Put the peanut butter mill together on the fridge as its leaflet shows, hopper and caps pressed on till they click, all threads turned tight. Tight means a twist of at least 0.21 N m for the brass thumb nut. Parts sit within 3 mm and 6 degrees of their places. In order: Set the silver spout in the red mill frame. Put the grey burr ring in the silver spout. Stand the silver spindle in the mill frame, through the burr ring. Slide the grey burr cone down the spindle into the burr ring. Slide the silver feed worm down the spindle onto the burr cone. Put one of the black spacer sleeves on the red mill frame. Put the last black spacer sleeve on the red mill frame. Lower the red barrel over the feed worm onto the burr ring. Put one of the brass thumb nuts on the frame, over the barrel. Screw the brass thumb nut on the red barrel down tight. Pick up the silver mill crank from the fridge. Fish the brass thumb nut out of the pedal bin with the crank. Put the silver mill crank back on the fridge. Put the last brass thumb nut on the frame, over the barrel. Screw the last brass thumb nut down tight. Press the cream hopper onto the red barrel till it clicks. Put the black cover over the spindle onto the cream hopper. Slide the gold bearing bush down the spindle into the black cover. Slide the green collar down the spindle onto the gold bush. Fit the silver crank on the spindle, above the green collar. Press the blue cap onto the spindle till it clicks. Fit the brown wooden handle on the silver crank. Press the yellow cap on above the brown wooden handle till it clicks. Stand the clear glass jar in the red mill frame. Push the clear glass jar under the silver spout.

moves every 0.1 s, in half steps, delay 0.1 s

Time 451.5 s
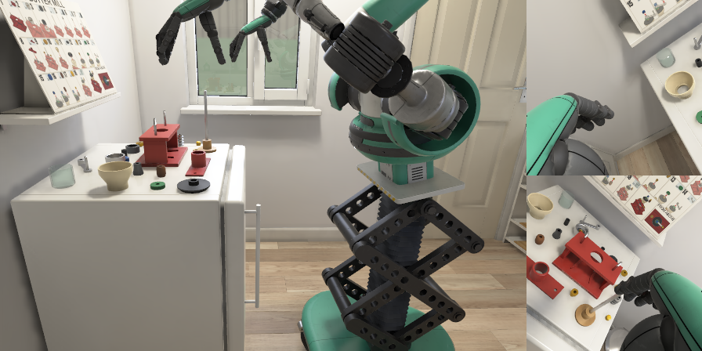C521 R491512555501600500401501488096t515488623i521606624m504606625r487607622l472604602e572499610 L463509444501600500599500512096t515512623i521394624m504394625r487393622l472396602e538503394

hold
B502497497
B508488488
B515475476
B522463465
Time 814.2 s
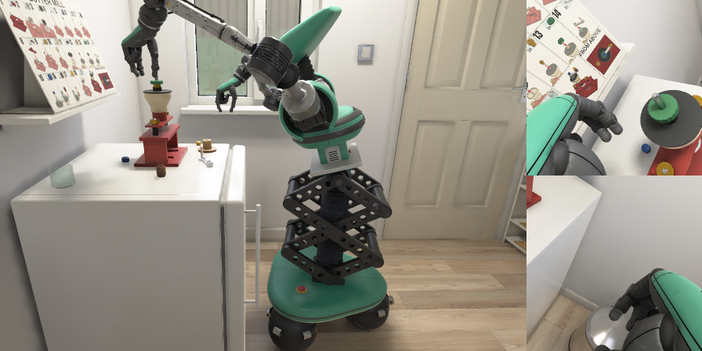C521 R462567629501599485400500497017t515524624i515570625m507543574r490541566l479539560e516565702 L415525514504600507584501446050t515486625i524421626m506421625r490459566l478461560e506513479

L521586433505492496500
L529590444505492496500
L539594459505492496500
L549592479505492496500
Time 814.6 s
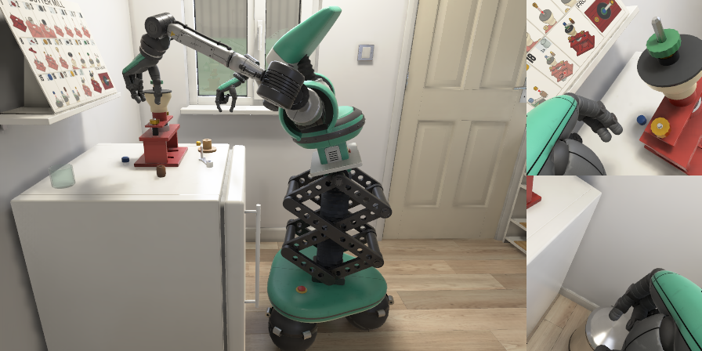C521 R462567629501599485400500497017t515524624i515570625m507543574r490541566l479539560e516565702 L421546502506599512588501452050t515486625i524421626m506421625r490459566l478461560e513529468

L560590498505494496500
L569582517505494496500
L575574533505492496500
L578566540505492496500
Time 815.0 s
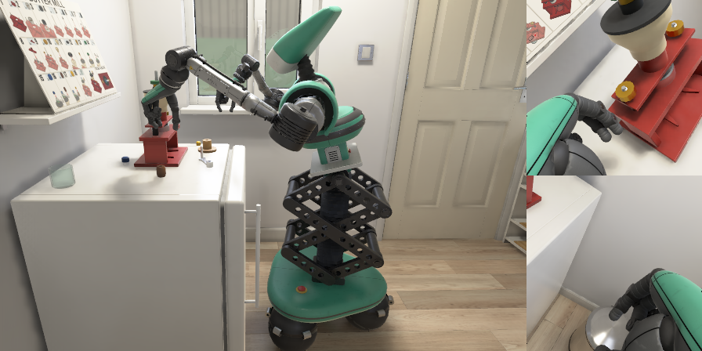C521 R462567629501599485400500497017t515524624i515570625m507543574r490541566l479539560e516565702 L433560505506599515590501456050t515486625i524421626m506421625r490459566l478461560e520555462

L580562546505492496500
L582562545503494495500
L579564542503494495500e544594524
L572564532e551582526
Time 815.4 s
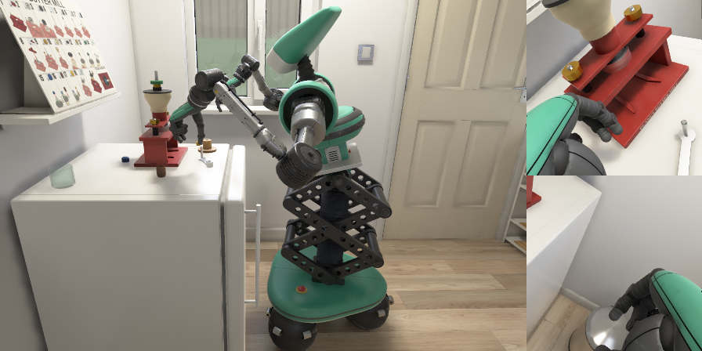C521 R462567629501599485400500497017t515524624i515570625m507543574r490541566l479539560e516565702 L449573514507598519592501461050t515486625i524421626m506421625r490459566l478461560e527579466

L563560521
L543542512
L521522504
hold
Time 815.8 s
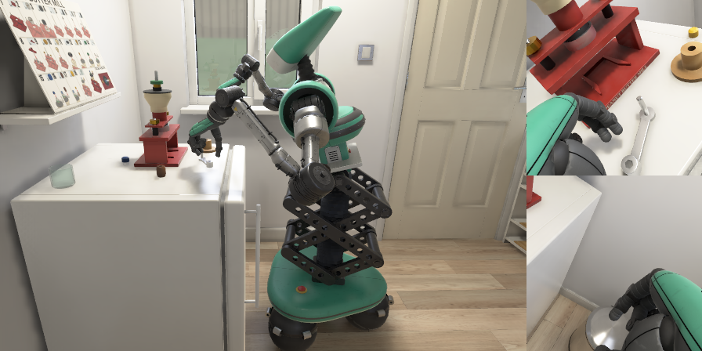C521 R462567629501599485400500497017t515524624i515570625m507543574r490541566l479539560e516565702 L458582517508598519592500462050t515486625i524421626m506421625r490459566l478461560e534589471

hold
L500498500500500500500
L500500500t500497500i500503500m500503500
L500512500t500495500i500505500m500505500
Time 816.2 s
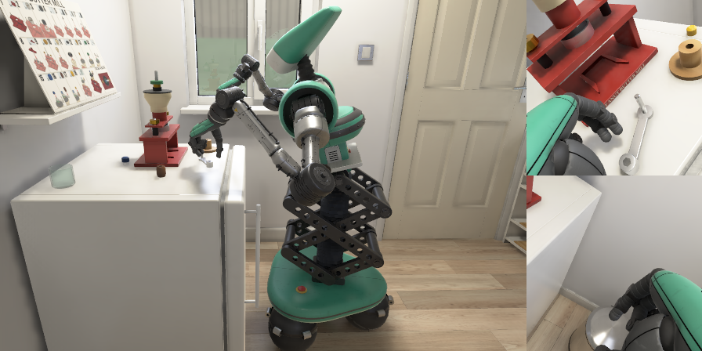C521 R462567629501599485400500497017t515524624i515570625m507543574r490541566l479539560e516565702 L458582517508598519592500462049t515486625i524421626m506421625r490459566l478461560e534589471

L500528500t500495500i500506500
L500536500t500495500i500506500m500505500
L500534500t500495500m500504500
L500522500t500497499i500503499m500502499
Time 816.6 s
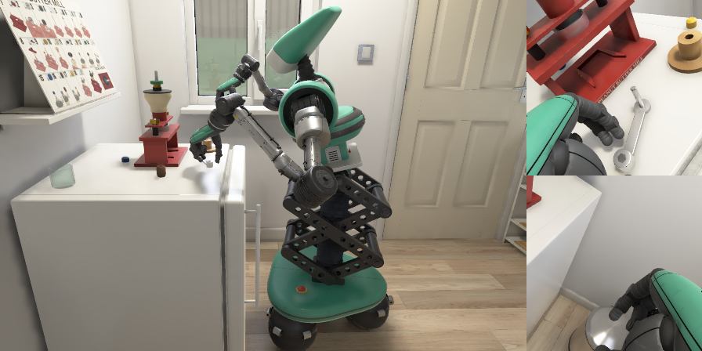C521 R462567629501599485400500497017t515524624i515570625m507543574r490541566l479539560e516565702 L458588517508598519592500461037t515479625i524428626m506427625r490459566l478461560e538592473

Lt501492499i499505499m500504499r500500499l501499499
Lt500499500i500501500m500501500r500501500l501500500
Lt500495500i500502500m500502500r500500499l500500499
Lt499503501i500498501m500499501r500500501l500500501
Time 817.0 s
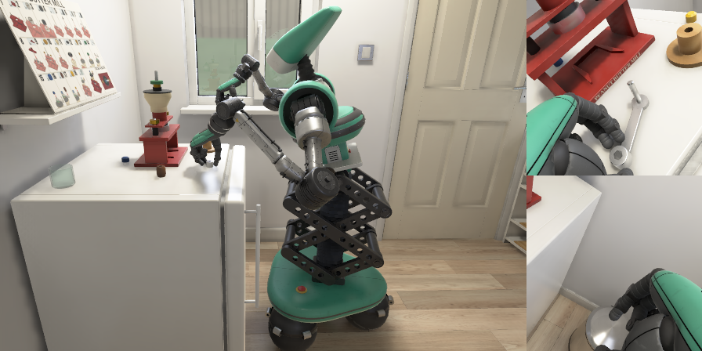C521 R462567629501599485400500497017t515524624i515570625m507543574r490541566l479539560e516565702 L458589517508598519592500461029t515474624i524431625m506430625r490460565l479461559e538593473

Lt500496500i500505500m500504500
Lt500496500
Li500506500m500505500
Lt500496500i500506500m500504500
Lt500499500i500506500m500504500
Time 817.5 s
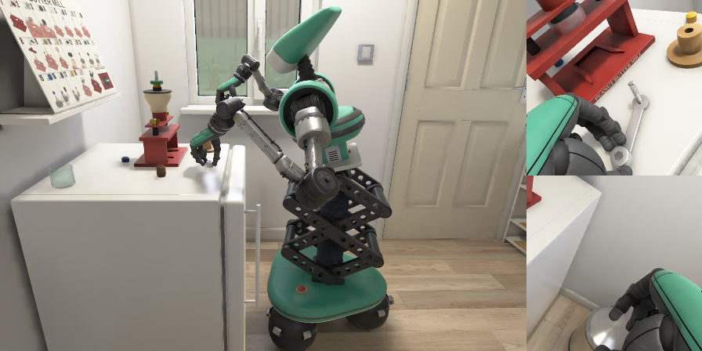C521 R462567629501599485400500497017t515524624i515570625m507543574r490541566l479539560e516565702 L458589517508598519592500462021t515471624i524436626m506435625r490460566l479461560e538593473

Lt500501500i500507499m500505500
Li500507499m500504500
Li500503499m500504500
Li500501500m500505500
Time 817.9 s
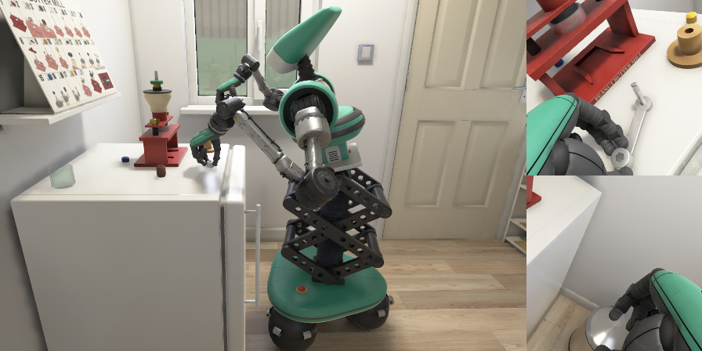C521 R462567629501599485400500497017t515524624i515570625m507543574r490541566l479539560e516565702 L458589517508598519592500462018t515473625i524441626m506440625r490460566l479461560e538593473

hold
Lm500505500
Lt500493499i499503499m500502499
Lt501482495i498508497m500506496r500500498l500500498
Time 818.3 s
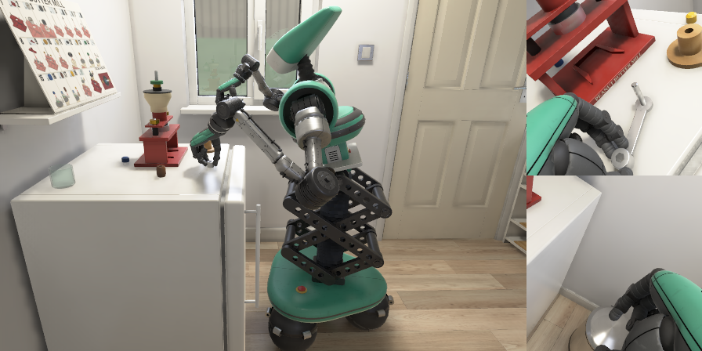C521 R462567629501599485400500497017t515524624i515570625m507543574r490541566l479539560e516565702 L458589517508598519592500462016t515473625i524441626m506443626r490460566l479461560e538593473

Lt503472491i497513495m500510494r500500497l501500497
L500496500t503470489i497514495m499512494
L500488500i497515494r500500497l501499497
L500480500t503476491i498514495m499512494r500500497
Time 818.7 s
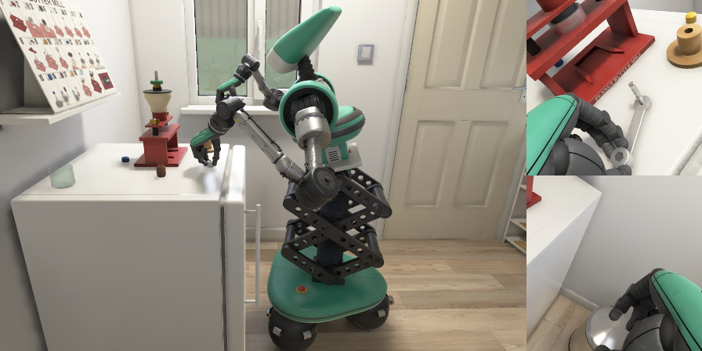C521 R462567629501599485400500497017t515524624i515570625m507543574r490541566l479539560e516565702 L458588517508598519592500461012t515469624i524441626m505443625r490460563l479460557e538592473

L500476500t502482494i498512495m500510495l500500498
L502480499r500500497l500500498
Li497512496l500500498
Lt502481494r500499497l500499498
